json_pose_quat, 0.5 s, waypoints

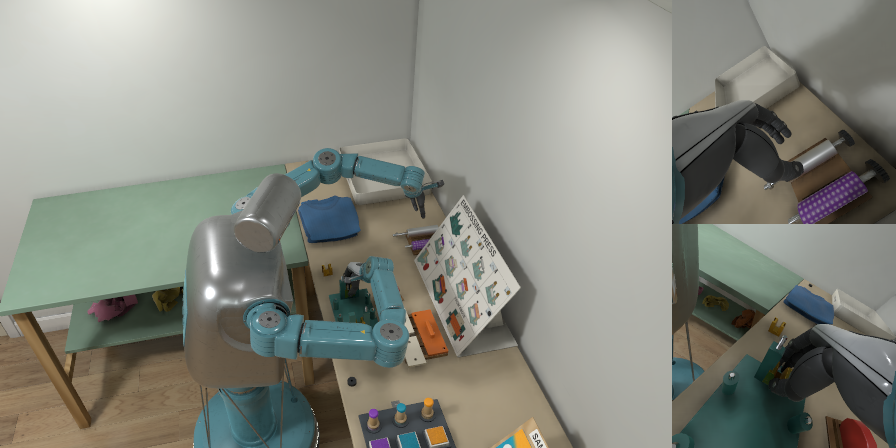R 386 60 47, -27 2 -96, 2 100 1, 16, tips 15 30 124, 24 61 125, 6 61 125. L 704 301 118, 23 -16 -96, -4 -99 16, 41, tips 15 -19 124, 24 -75 125, 6 -75 125. Base. Camera 107 -1194 1423, 14 75 -65, 98 -22 -3
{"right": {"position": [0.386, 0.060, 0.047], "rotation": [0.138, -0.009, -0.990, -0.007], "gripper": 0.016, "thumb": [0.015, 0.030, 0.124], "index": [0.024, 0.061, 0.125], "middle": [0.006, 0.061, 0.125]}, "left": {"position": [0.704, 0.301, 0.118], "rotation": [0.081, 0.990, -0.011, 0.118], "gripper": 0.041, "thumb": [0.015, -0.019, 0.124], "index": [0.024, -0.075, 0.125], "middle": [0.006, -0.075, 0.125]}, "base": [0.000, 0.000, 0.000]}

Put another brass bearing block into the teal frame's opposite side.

{"right": {"position": [0.386, 0.060, 0.067], "gripper": 0.034, "thumb": [0.015, 0.022, 0.124], "index": [0.024, 0.070, 0.125], "middle": [0.006, 0.071, 0.125]}, "left": {"position": [0.697, 0.307, 0.074], "thumb": [0.015, -0.018, 0.124]}, "base": [0.000, 0.000, -0.001]}
